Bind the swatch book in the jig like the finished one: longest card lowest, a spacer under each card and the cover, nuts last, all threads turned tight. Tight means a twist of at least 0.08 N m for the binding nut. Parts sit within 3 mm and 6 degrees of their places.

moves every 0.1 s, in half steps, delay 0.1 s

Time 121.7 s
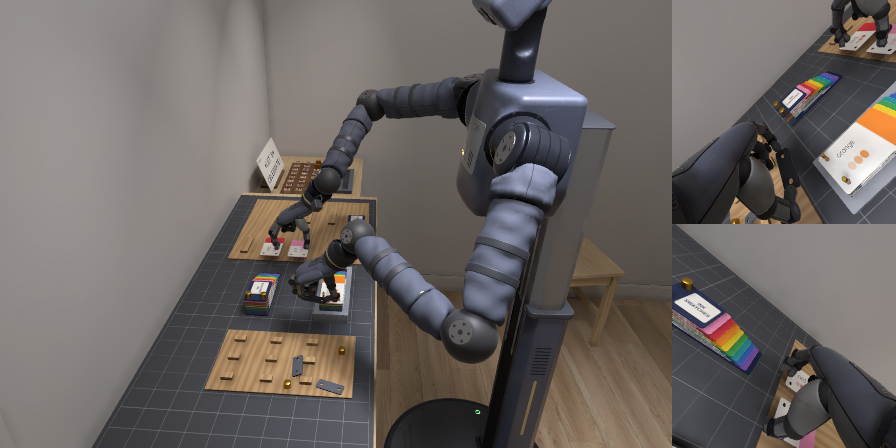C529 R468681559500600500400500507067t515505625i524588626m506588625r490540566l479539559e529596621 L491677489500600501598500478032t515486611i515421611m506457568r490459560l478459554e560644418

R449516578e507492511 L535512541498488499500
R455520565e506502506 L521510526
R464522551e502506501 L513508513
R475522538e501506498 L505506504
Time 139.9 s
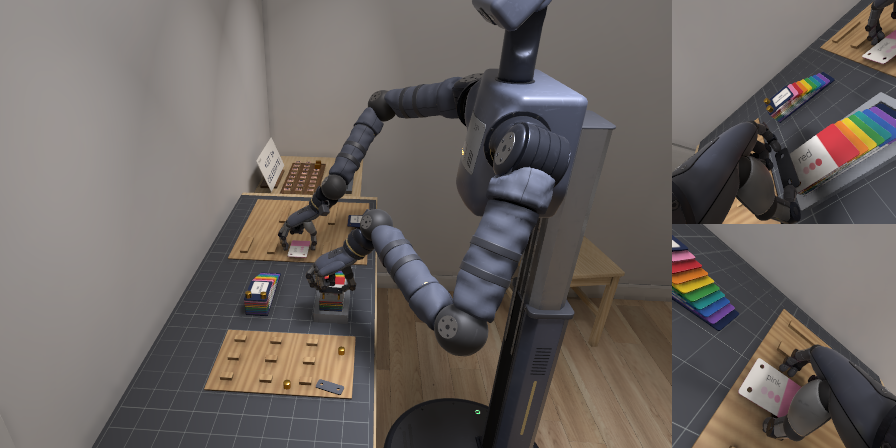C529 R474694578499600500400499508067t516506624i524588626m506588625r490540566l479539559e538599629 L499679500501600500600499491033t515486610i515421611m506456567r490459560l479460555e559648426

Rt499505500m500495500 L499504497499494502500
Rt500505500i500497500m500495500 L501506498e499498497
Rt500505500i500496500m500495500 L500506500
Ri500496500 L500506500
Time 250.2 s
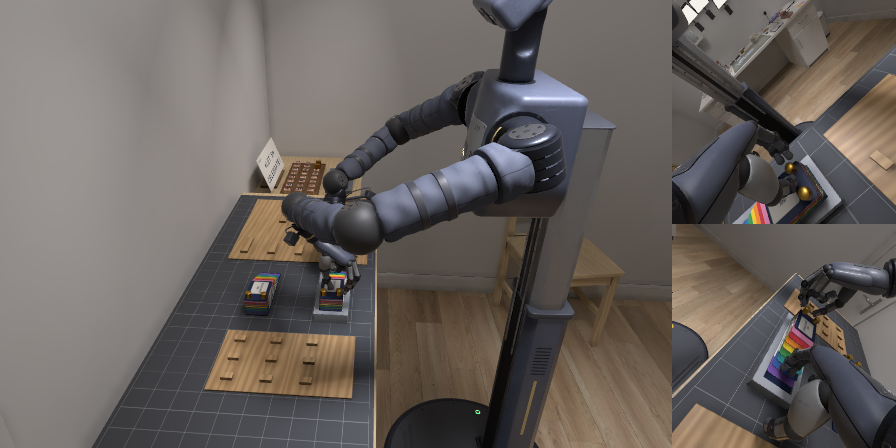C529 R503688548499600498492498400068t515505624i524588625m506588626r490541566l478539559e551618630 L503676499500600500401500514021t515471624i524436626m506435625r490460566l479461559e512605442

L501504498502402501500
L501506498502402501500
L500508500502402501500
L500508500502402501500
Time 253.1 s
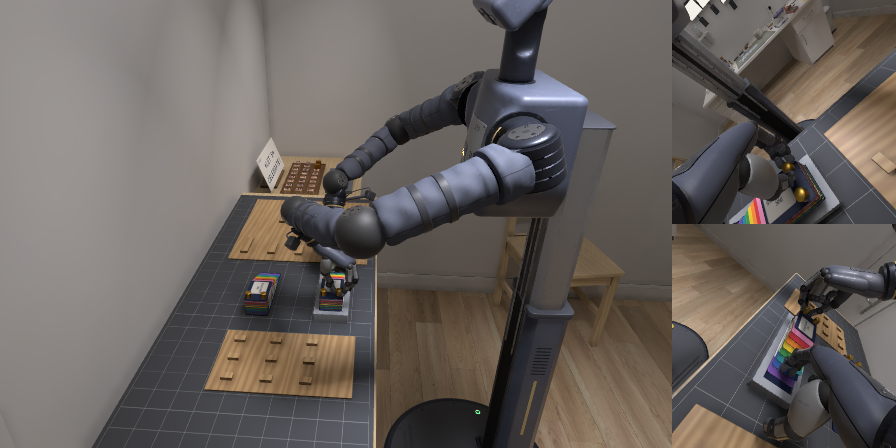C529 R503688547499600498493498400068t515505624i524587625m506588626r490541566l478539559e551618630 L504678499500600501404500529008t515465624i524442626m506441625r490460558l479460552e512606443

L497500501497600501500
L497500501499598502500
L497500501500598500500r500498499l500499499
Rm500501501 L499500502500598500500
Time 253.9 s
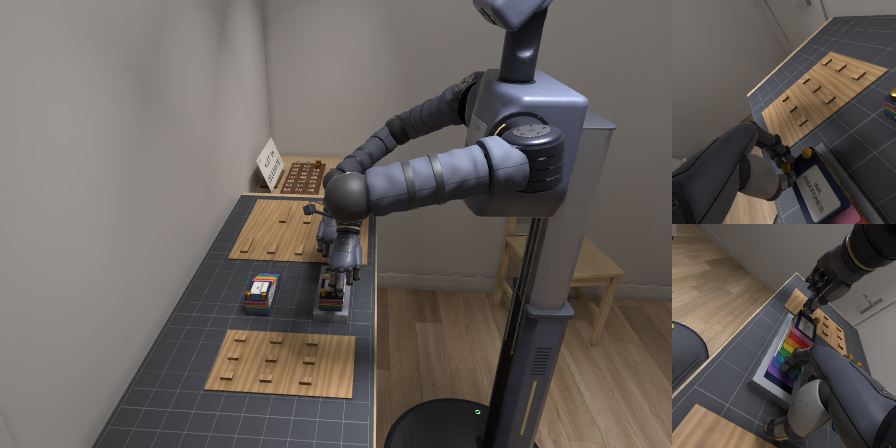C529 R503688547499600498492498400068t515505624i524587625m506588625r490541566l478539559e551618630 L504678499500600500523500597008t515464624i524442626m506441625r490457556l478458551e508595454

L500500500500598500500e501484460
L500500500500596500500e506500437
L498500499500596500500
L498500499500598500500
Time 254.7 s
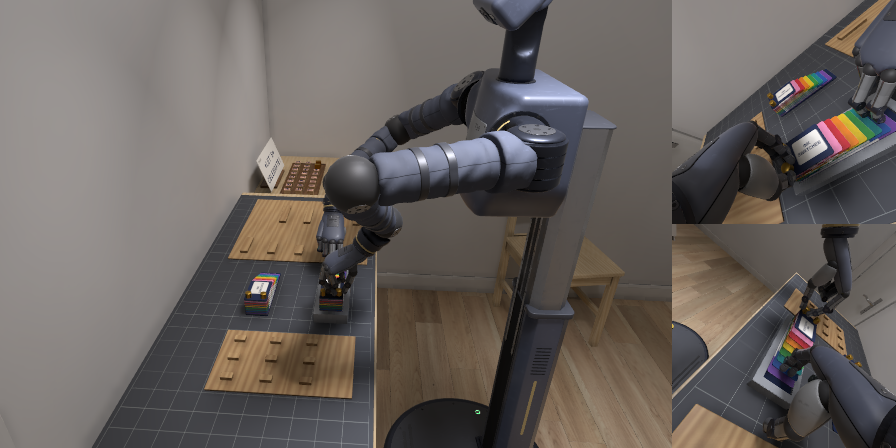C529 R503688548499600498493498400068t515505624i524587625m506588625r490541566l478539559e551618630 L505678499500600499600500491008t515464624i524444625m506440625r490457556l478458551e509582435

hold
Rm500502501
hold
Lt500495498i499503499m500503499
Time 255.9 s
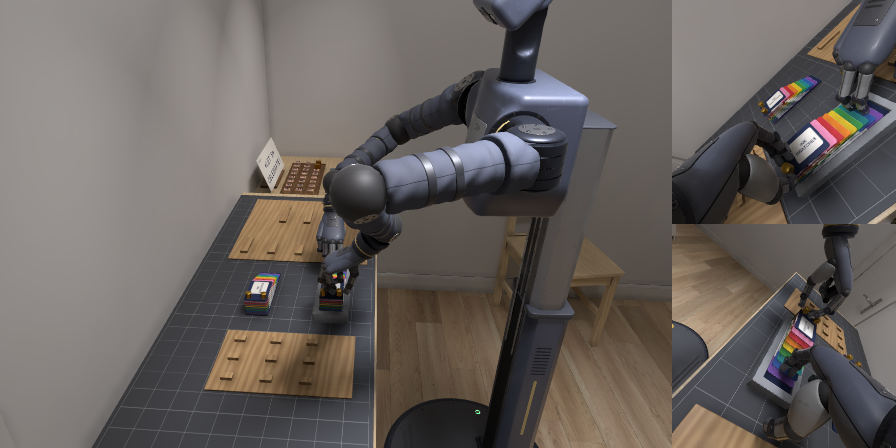C529 R503688547499600498492498400068t515505624i524587625m506588625r490541566l478539559e551618630 L505678499500600500598500481019t515470624i524436625m506437624r490458558l478459552e511583431

Lt500501500m501494501l501501506
L496502501500486500500m501494502r500501505
L496502501500460500500m501494502r500500502
Rm500502502 L496502501500434500500m500494502r500500502
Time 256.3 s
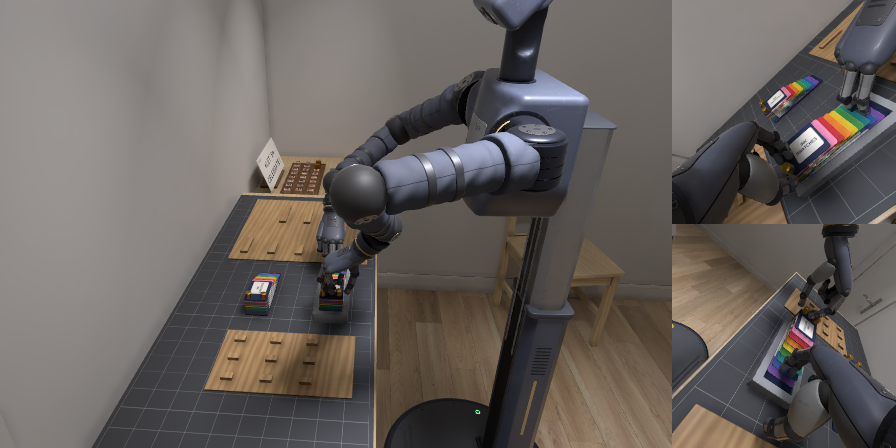C529 R503688547499600499492498400068t515505624i524587625m506588625r490541566l478539559e551618630 L505678499500600500599500485021t515471624i524435625m506435624r490460564l479461558e511584431

L496504501501414498500
L497500503501404498500m500501500
L499496502498400499500m500505499
L498494499498400499500m500506499e496528556
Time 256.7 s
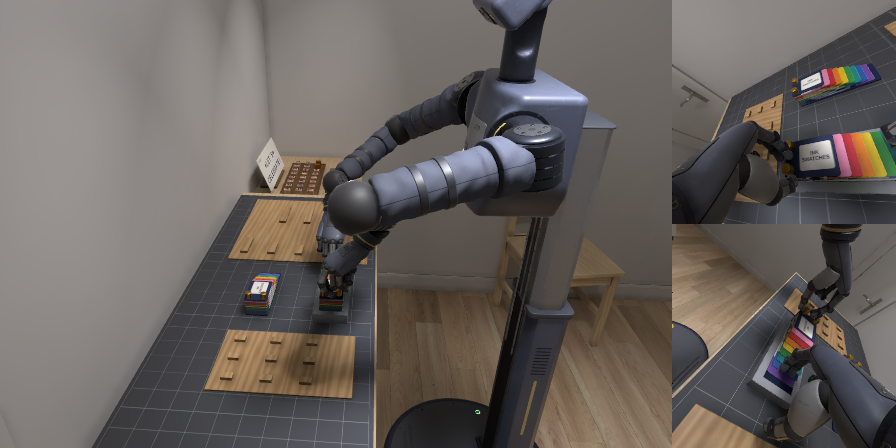C529 R503688547499600498492498400068t515505624i524587625m506588626r490541566l478539559e551618630 L504678499500600501590500544024t515471624i524435625m507429626r490460566l479461559e510595440

L498494499500402500500e496514549
Rm500502501 L496494501500404500500e497506541
L498498499501402498500e494490538
L496500499500402500500e494484532
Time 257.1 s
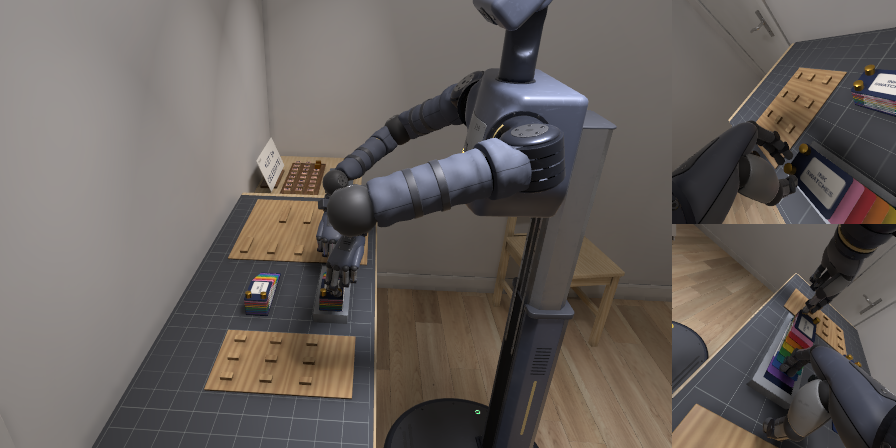C529 R503688548499600498492498400068t515505624i524587625m506588626r490541566l478539559e551618630 L504677499500600500536500593021t515471624i524435625m507435625r490460566l479461559e509600450

L496500499500402500500e499500515
L498500499500402500500
L499502497501402498500
Rm500501501 L497502497501402498500
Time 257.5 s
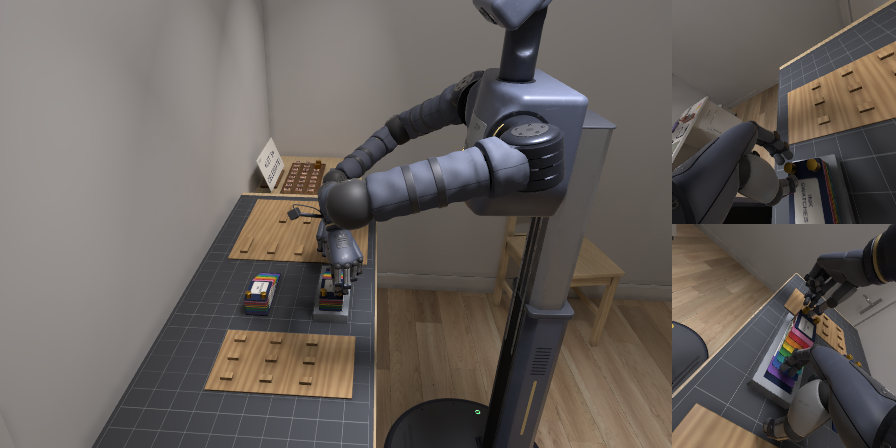C529 R503688548499600498492498400068t515505624i524587625m506589625r490541566l478539559e551618630 L504676499499600500462500592021t515471624i524435625m507435625r490460566l479461559e509600453

L497500497500402500500
L499500497500404500500
L501502498502404501500
L501502498502402501500
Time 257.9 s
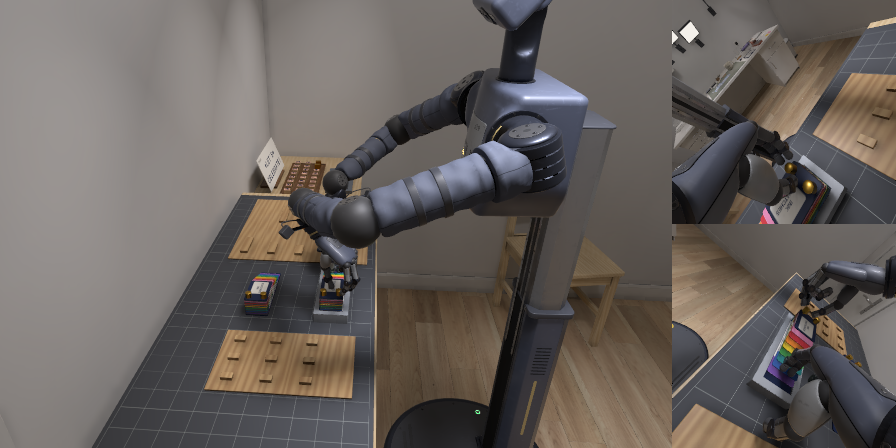C529 R503688547499600498492498400068t515505624i524587625m506588625r490541566l478539559e551618630 L504676499500600500409500542021t515471624i524435625m507435625r490460566l479461559e512605446

L499500497500402500500
L499502497500402500500
L501506498500402500500
L503508499502402501500
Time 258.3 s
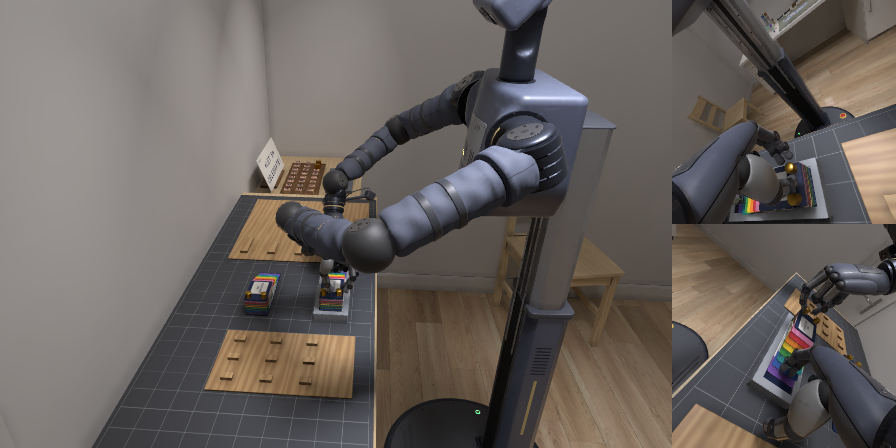C529 R503688547499600498492498400068t515505624i524587625m506588625r490541566l478539559e551618630 L504677499500600500405500468021t515471624i524435625m507435625r490460566l479461559e517609430

L503508499502402501500
L500506500502410501500
L500504500500426500500
L502502501500450500500
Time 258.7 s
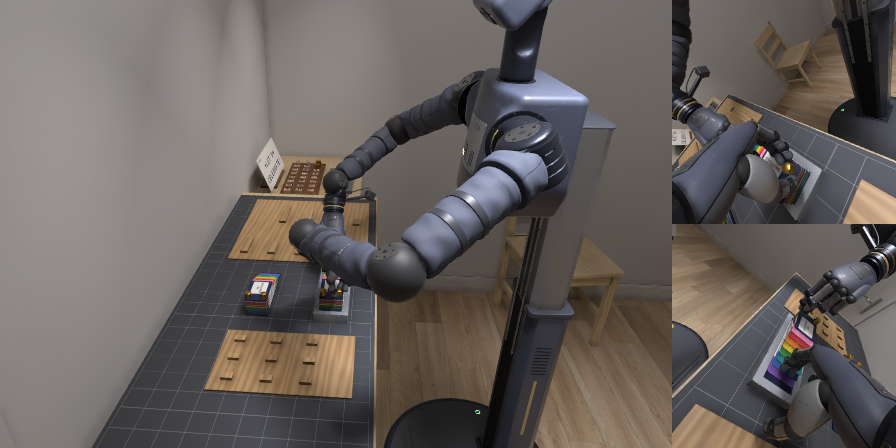C529 R503688547499600498492498400067t515505624i524587625m506588625r490541566l478539559e551618630 L504678498500600500451500413021t515471624i524435625m507435625r490460566l479461559e527610414

L501500503502476501500
hold
hold
Lt500497500i500504500m500504500
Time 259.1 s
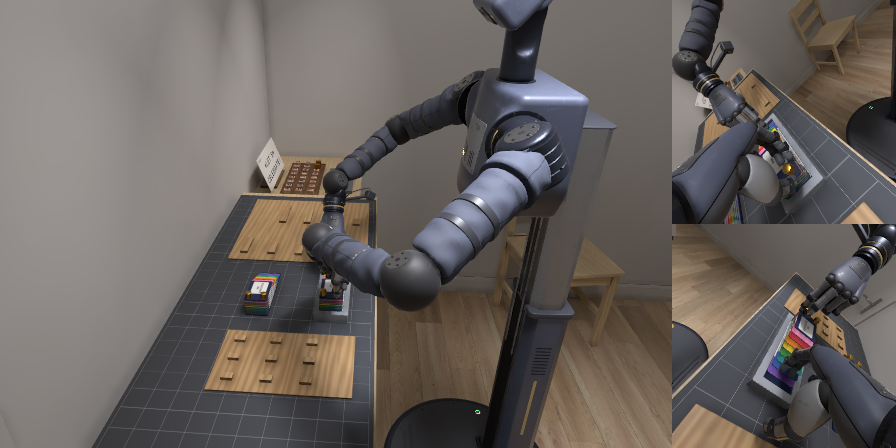C529 R503688547499600498492498400068t515505624i524587625m506588625r490541566l478539559e551618630 L504678499500600501473501404021t515471624i524435625m507435625r490460566l479461559e530610409

Lt500496500i500505500
Lt500496500i500505500m500505500
Lt500496500i500505500m500505500
Lt500496500i500504500m500504500
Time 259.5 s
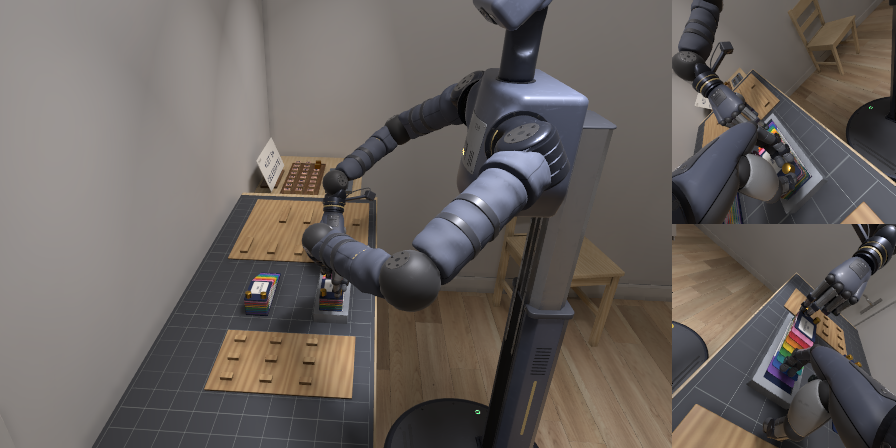C529 R503688547499600498492498400068t515505624i524587625m506588625r490541566l478539559e551618630 L504678499500600501472501404013t515468624i524440626m507440625r490460566l479461559e530610409

Rm500502500 Lt500498499i500501499m500501499
Lt500494498i499502499m499502499r500500498l500499499
Lt501489496i499504498m499504497r500500497l500500497
Rm500501501 L498500499500504500500t501491497i499503499m500504498r500500497l501500497
Ri500501501 L498500499500528500500t500493498r500500497l501500497
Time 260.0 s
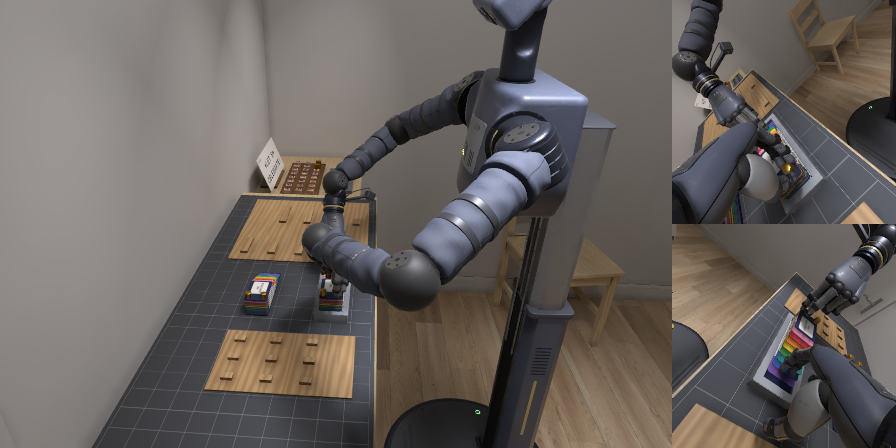C529 R503688548499600498492498400068t515505624i524587625m506589624r490541566l478539559e551618630 L504678499500600501472501404009t515466624i524442625m506441625r490460564l479461558e530610409

Rm500501502 L497500501497554501500r500500497
R501510503 L497500501497576501500r500500497l500500498
L496502501500592500500i500504499r500500497l500500498
L496502501501598498500
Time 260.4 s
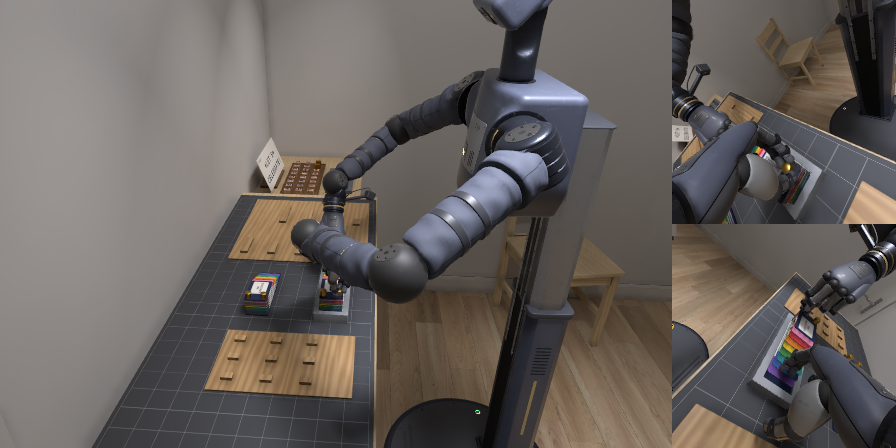C529 R503688548499600498492498400068t515505624i524587626m506589625r490541566l478539559e551618630 L504678499499600500439499420009t516465624i523442625m507441625r490460561l479461555e525610416

Ri500502500 L496500501498598499500t499492498r500499497l500499498
Rm500501501 L497500501498598499500t499491497i499505498m499504498
L497500501500600500500t499491497m499505498
L497500501499600502500r500499499l500499499
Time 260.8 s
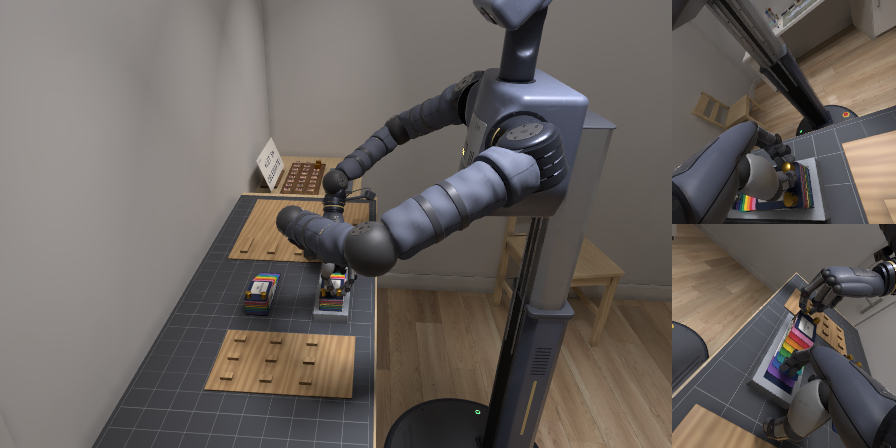C529 R503688547499600498493498400068t515505624i524588626m506588625r490541566l478539559e551618630 L504678499500600500402500483008t516465624i524442625m506441624r490459557l479460552e516609434

Ri499501499 L497502501499598502500
L497500503497598501500r499499499l500499499
L497500503497598501500
Ri500499500 L497500501500600500500
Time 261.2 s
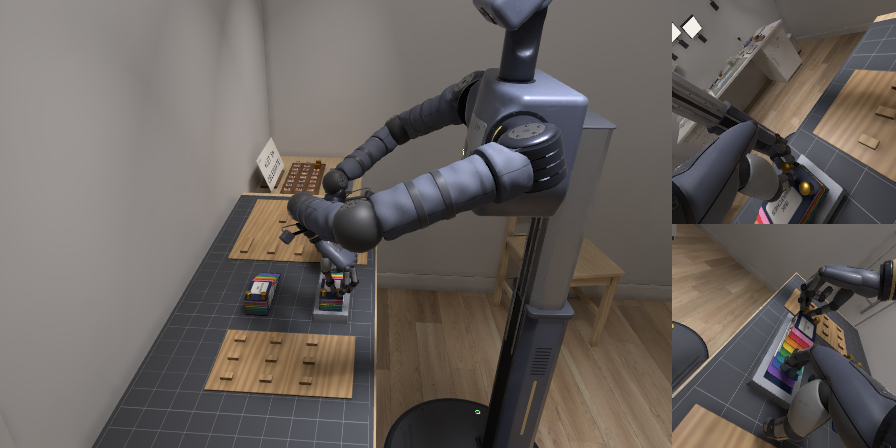C529 R503688547499600498493498400068t515505624i523589625m506588625r490541566l478539559e551618630 L504678499500600500416500555007t516464624i524443625m506442624r490458557l478459551e511606448

L497500501500600500500
L497502501499598502500
L499500502499598502500
Ri501500500 L499500502500598500500
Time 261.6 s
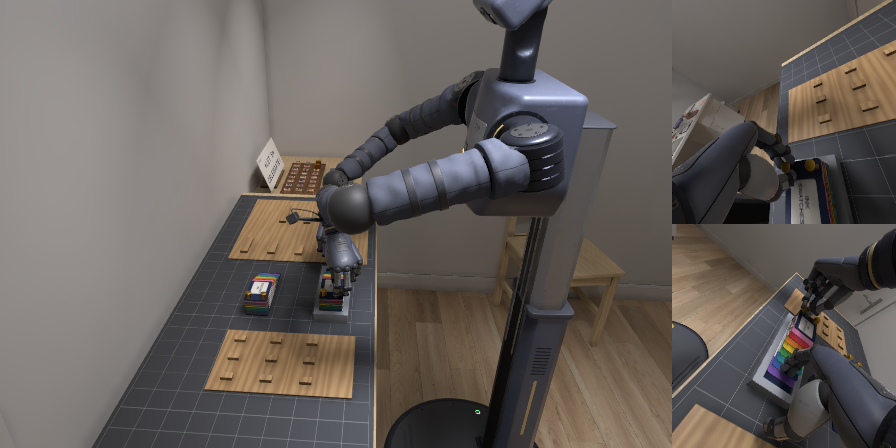C529 R503688547499600498492498400068t515505624i523588625m506588625r490541566l478539559e551618630 L504678499500600500477500597007t516464623i524443625m506441625r490458556l478459551e509600454

L497500501500598500500
L497500501500598500500t498492498r500499499
L499500502500598500500e496472473
L499500502500598500500e503494446
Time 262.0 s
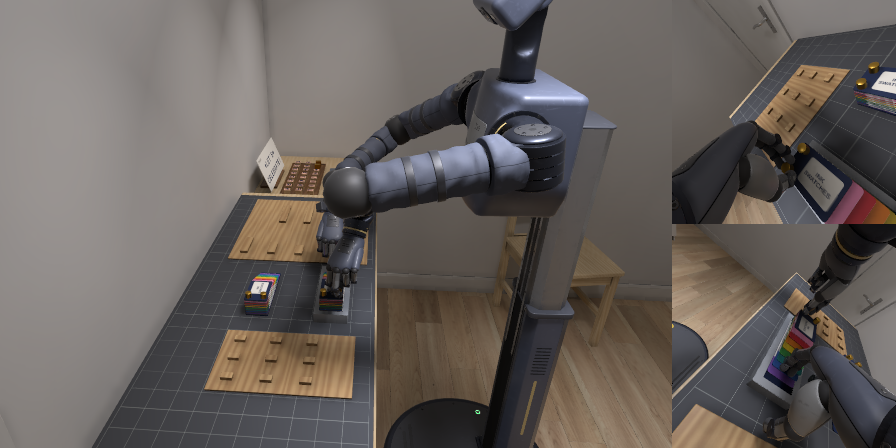C529 R503688547499600498492498400068t515505624i524588625m506588625r490541566l478539559e551618630 L504678499500600500550500587007t516465624i524444624m505441625r490458556l478458551e507592453

L498502499500598500500e506490439
L498502499500598500500
L498500499500594500500
L498500499500582500500
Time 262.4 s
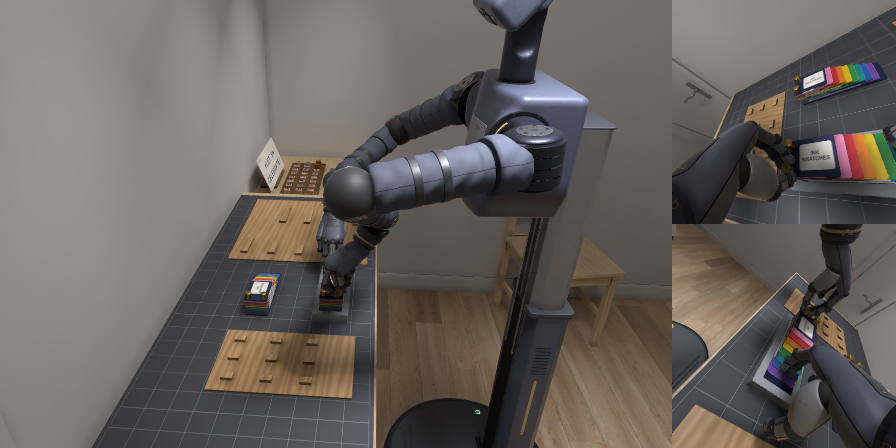C529 R503688547499600498492498400068t515505624i524588625m506588625r490541566l478539559e551618630 L504679499500600500596500529007t515465624i524444624m505442625r490457556l478458551e508588442

L498500499500566500500e515484444
L498500499502538501500
L498500499502512501500
Lt498492498i499502500m501504499
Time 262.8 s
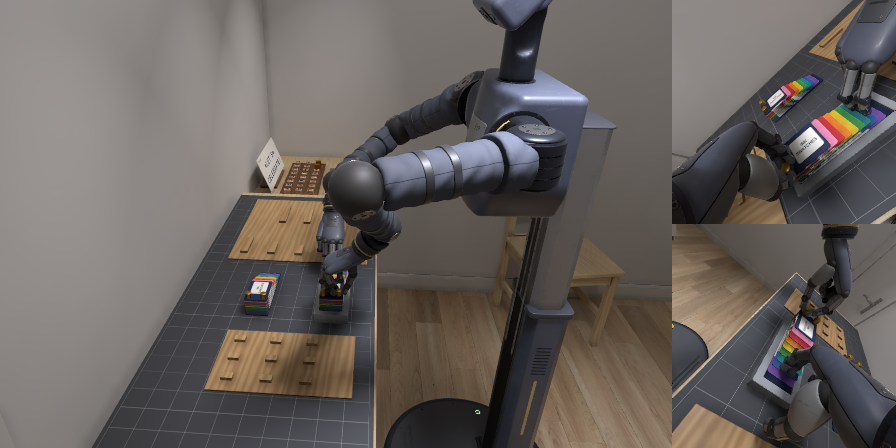C529 R503688547499600498492498400068t515505624i524588625m506588625r490541566l478539559e551618630 L504678499500600500598500481007t515465624i524444624m505442625r490457556l478458551e510582432

Lt498494498i499501500m501503499
Rm500502501 Li499502500
Rm500502502 Lt498492497i499503499m500504498
L497502501t499496498i500501499m500502499
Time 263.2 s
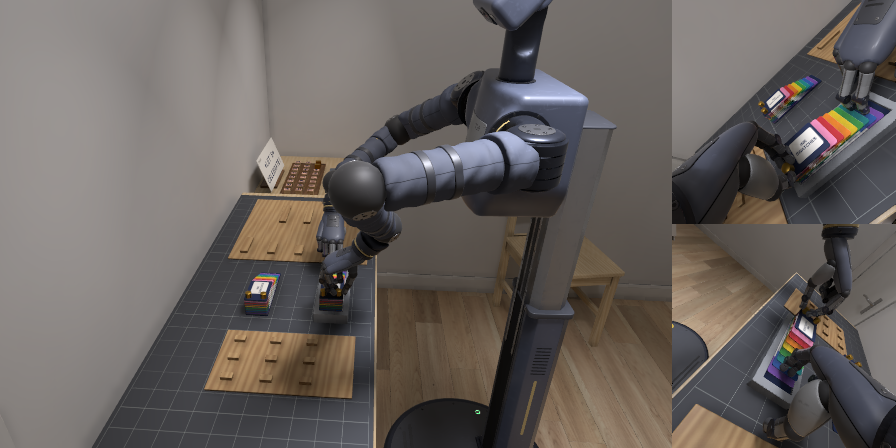C529 R503688547499600498492498400068t515505624i524588625m506588625r490541566l478539559e551618630 L504678499500600500598500481008t515465624i524443625m506442625r490457556l478458551e510582432

Lt500500501i500500499m499500500
Lt500501500i500498500m500498500
Lt500502500i500497500m500496500
Rm500503501 Lt500503499i500496500m501495500
Lt500504500i500494501m500493501r500501502l500501501
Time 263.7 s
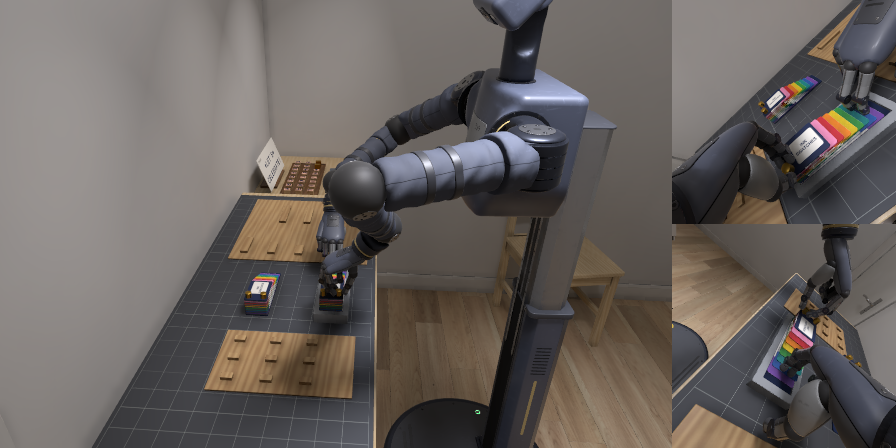C529 R503688547499600498492498400068t515505624i524588625m506588626r490541566l478539559e551618630 L504678499500600500598500481011t515467624i524441625m506441624r490457556l478458551e510582432

Lm501492501r500502506l501503503
Lm501492502r500502506l501502505
L495502503500486500500i500499500m501491502r500502504
L495502503501460498500r500500504l500500502
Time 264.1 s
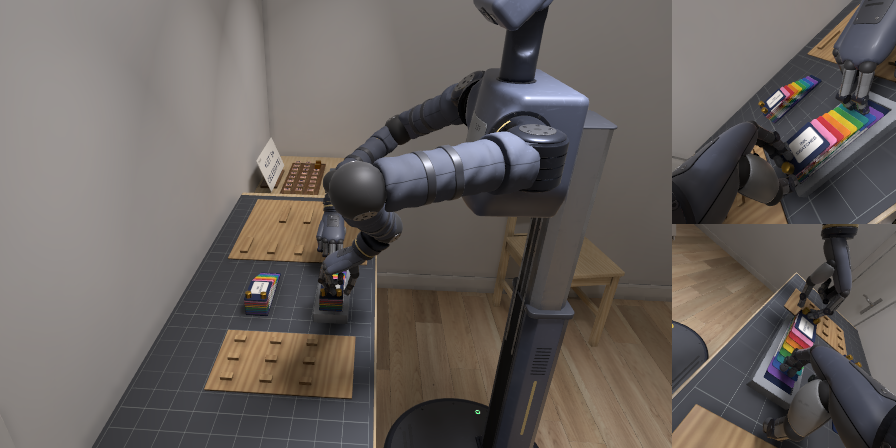C529 R503688547499600498492498400068t515505624i524588625m506588625r490541566l478539559e551618630 L505678499500600500598500481018t515471624i524436626m506439624r490459561l479461554e510582432

L495504503501434498500m500492502l500499503
L496504501500414500500r500500502
L496502499498402499500r500500502l500500502
L498496499499400497500m500503500
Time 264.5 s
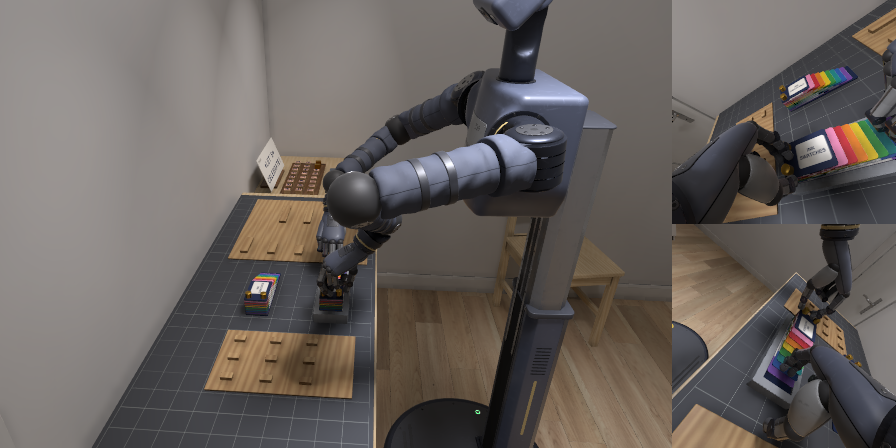C529 R503688547499600498492498400068t515505624i524588625m506588625r490541566l478539559e551618630 L504678499499600501597500526023t515471624i524436625m506430626r490460564l478460558e509591438

L498494499501402498500m500505499l500500501e499530548
L498494499500402500500l501500501
L496494501498402499500e499512542
L498498499499402497500m500501500e494490538
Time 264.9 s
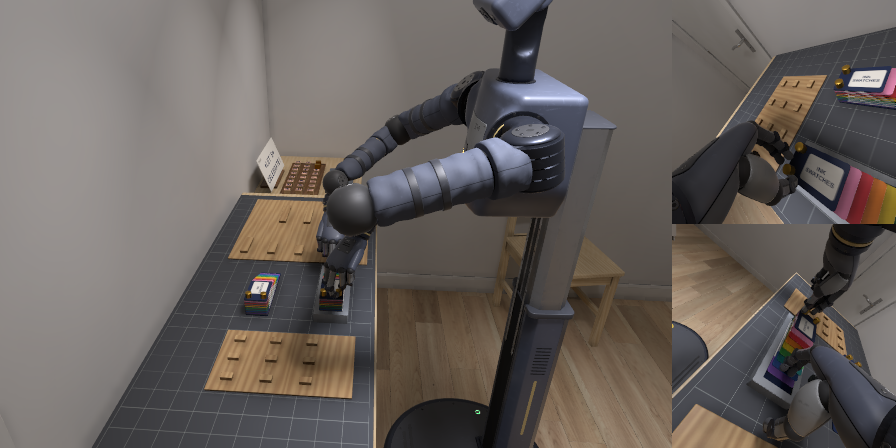C529 R503688547499600498492498400068t515505624i524588625m506588625r490541566l478539559e551618630 L504677499500600501552500585021t515471624i524436625m506434625r490460566l478460559e509600448

L496500499500402500500e494486530
L498502499500402500500e497494514
L498500499500402500500
L498500499500402500500
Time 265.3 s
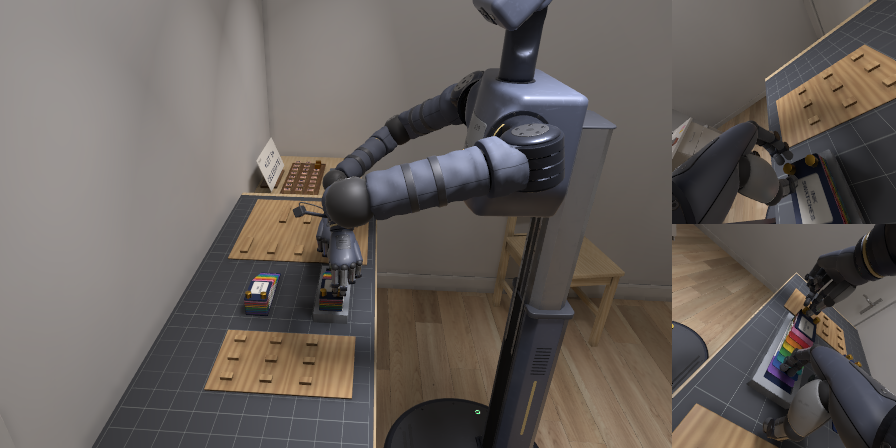C529 R503688548499600498492498400068t515505624i524588625m506589625r490541566l478539559e551618630 L503677499500600500480500598021t515471624i524436625m506435625r490460566l479461559e509598454

L497500495500402500500
L497500495500404500500
L499502497502404501500
L499502497502402501500
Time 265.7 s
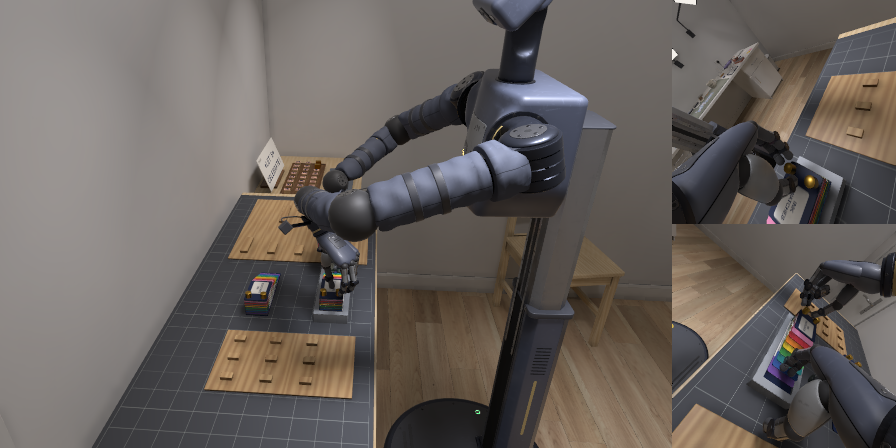C529 R503688547499600498492498400068t515505624i524588625m506588625r490541566l478539559e551618630 L503677499500600499418500558021t515471624i524436625m506435625r490460566l479461559e510603449

Rm501502500 L501502498501402498500
L501500498500402500500
L501502498502402501500
Rm500502501 L501506498502402501500
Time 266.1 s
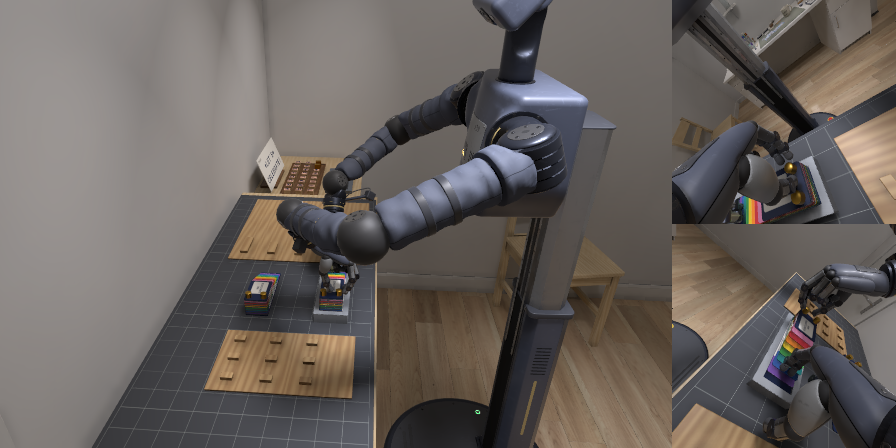C529 R503688548499600498492498400068t515505624i524588625m507589625r490541566l478539559e551618630 L503677499500600499401500486021t515471624i524436625m506435625r490460566l479461559e515607435

L501508498500404500500
Rm500502502 L501508498500404500500
Ri499500501 L502506501502410501500
L502504501501424503500
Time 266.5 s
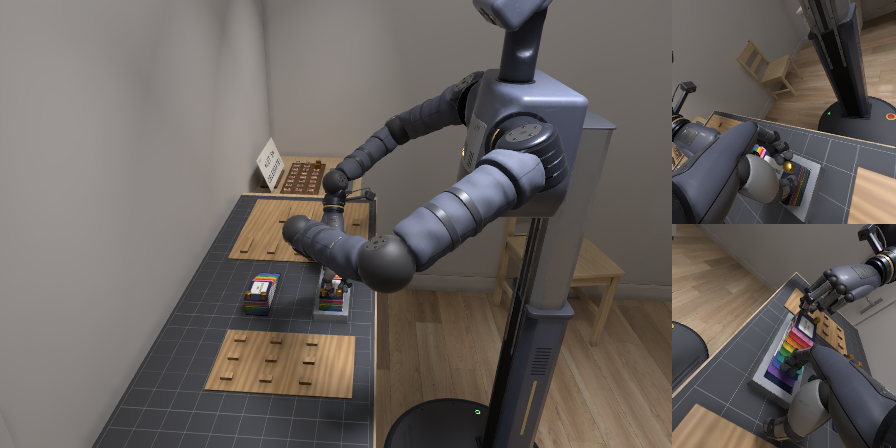C529 R503688547499600498492498400068t515505624i524588625m507589625r490541566l478539559e551618630 L504678498501600499437500423021t515471624i524436625m506435625r490460566l479461560e524609418

Rm500502502 L502502501502448501500
L500500500502476501500
Ri500500499
Rm500502501
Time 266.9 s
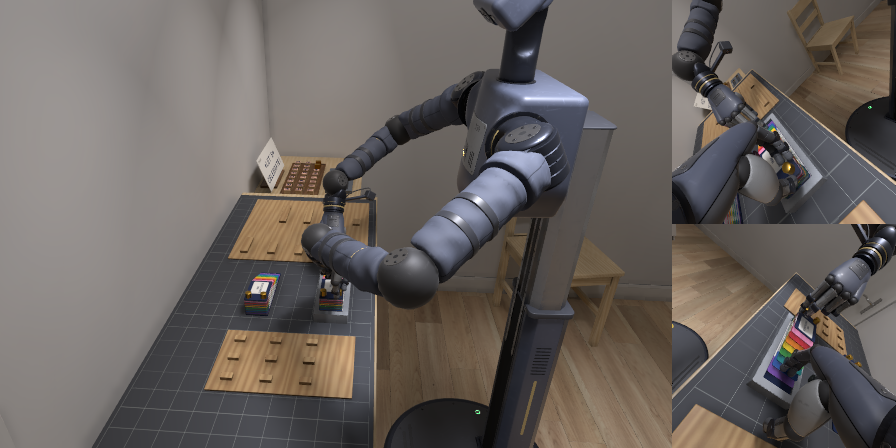C529 R503688547499600498492498400068t515505624i523588626m506588625r490541566l478539559e551618630 L504678498500600500473500404021t515471624i524436625m506435625r490460566l479461560e530609409

hold
hold
Lt500496500i500504500m500504500
Lt500495500i500505500m500505500
Lt500495500i500505500m500505500
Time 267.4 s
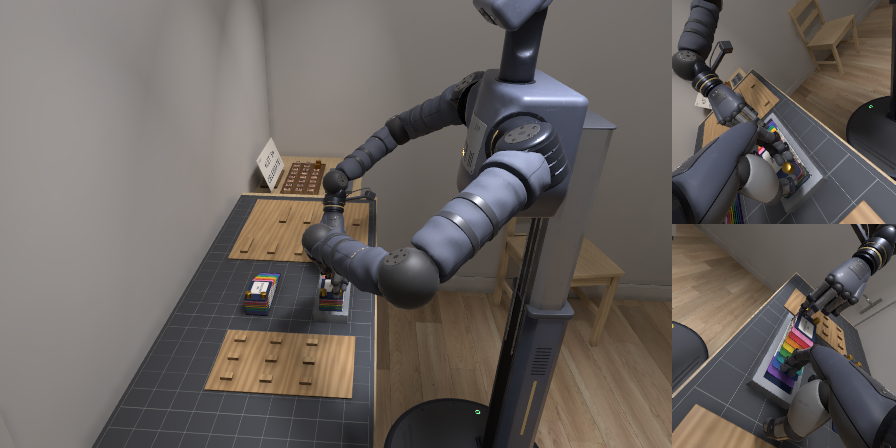C529 R503688547499600498492498400068t515505624i523588625m506588625r490541566l478539559e551618630 L504678498500600500472500404017t515469624i524438626m506437625r490460566l479461560e530609409

Lt500496500i500505500m500505500
Lt500499500i500501500m500501500
Lt500495499i499502499m500502499r500500499l500500499
Lt501491497i499504498m500503498r500500497l500500497
Lt501489496i499505498m500504497
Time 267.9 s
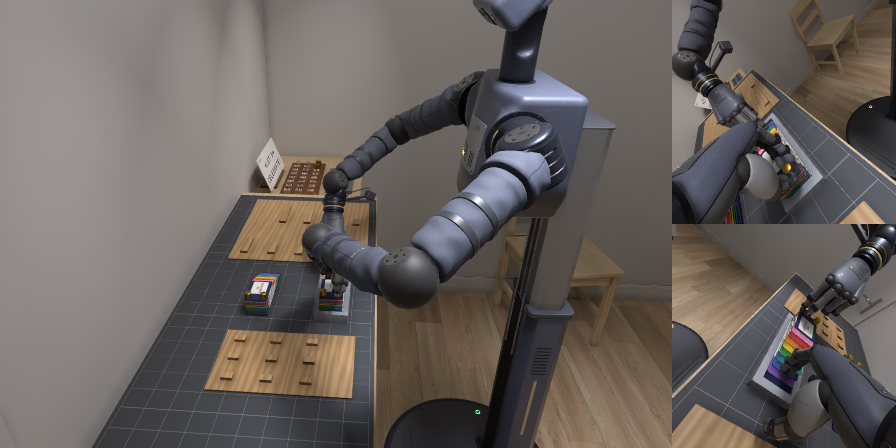C529 R503688547499600498492498400068t515505624i523588625m506588625r490541566l478539559e551618630 L504678499500600500472500404010t515466625i524441625m506441625r490460565l479461559e530609409

L497500501500504500500r500500497l501500497
L497500501498528499500t501490497i499506498m499506498r500500497
L497500501498554499500l501499498
L497500501500576500500t500490497r500500497l500500498
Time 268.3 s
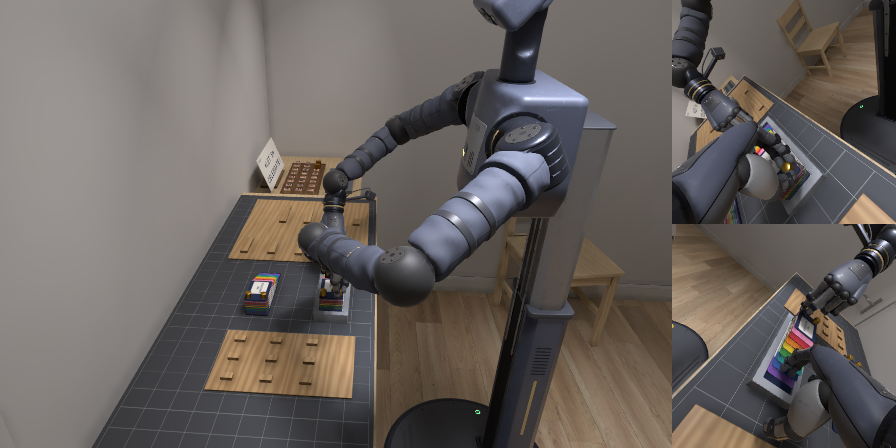C529 R503688547499600498492498400068t515505624i523588625m506588625r490541566l478539559e551618630 L504679498500600500458500409008t516464624i524442625m506442625r490460561l479460555e528609411

L497500501500592500500
L497500501500598500500m500504498r500499497l500500498
L497500501498598499500
Rm500503501 L497500501498598499500
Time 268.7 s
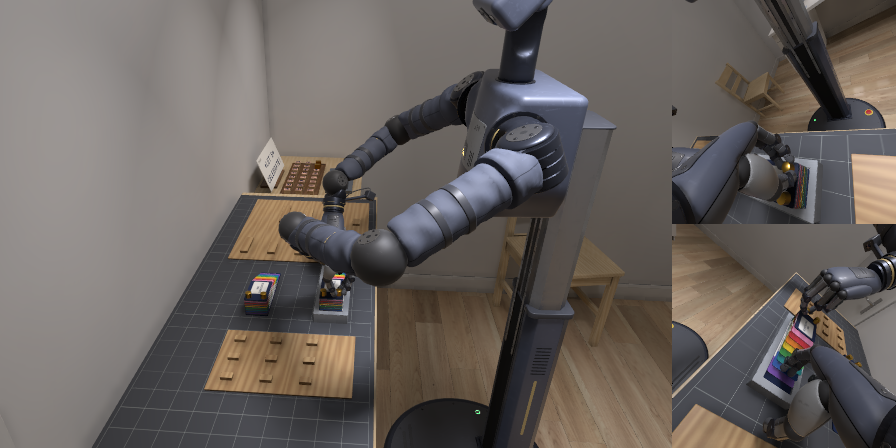C529 R503688547499600498492498400068t515505624i523588625m506588625r490541566l478539559e551618630 L504679499500600501410500456008t516464624i524442625m506442625r490459558l479460553e520609425

L497500501498600499500t499490497r500499498l500499499
L497500501500600500500
L497500501500598500500
Rm500502501 L497500501497598501500r499499499l500499499
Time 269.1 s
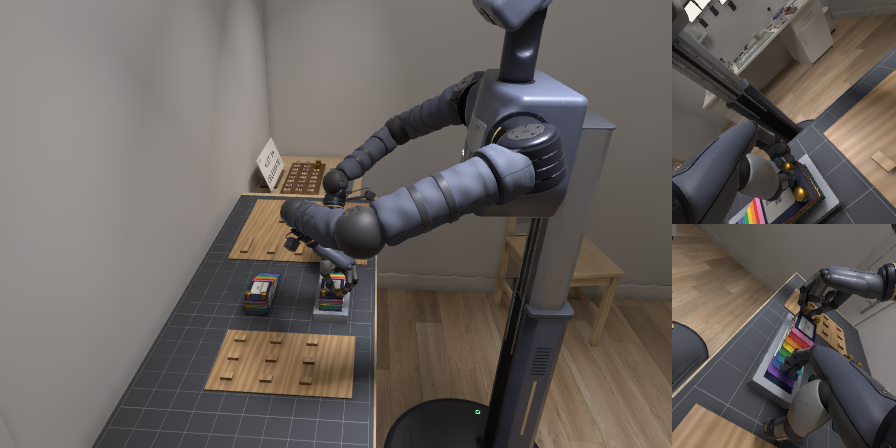C529 R503688548499600498492498400068t515505624i523588625m506589625r490541566l478539559e551618630 L504679499500600501404500529008t516464624i524442625m506442625r490458557l478459552e513607442

L497500501497600501500
L497500501499600502500
L497500501500598500500
L499500502500598500500
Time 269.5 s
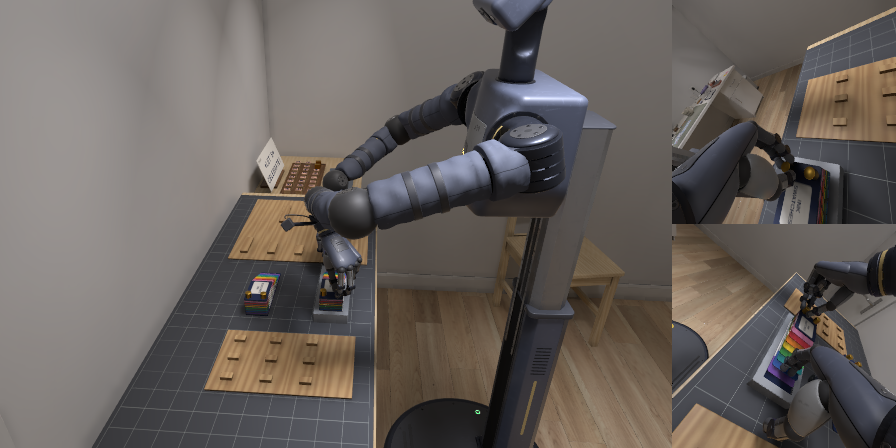C529 R503688548499600498492498400068t515505624i523588625m506589625r490541566l478539559e551618630 L504679499500600500451500587007t515464624i524442625m506441625r490458556l478458551e510603452

L499500502500598500500
L497500501500598500500
L497500501500598500500
L499500502499596502500
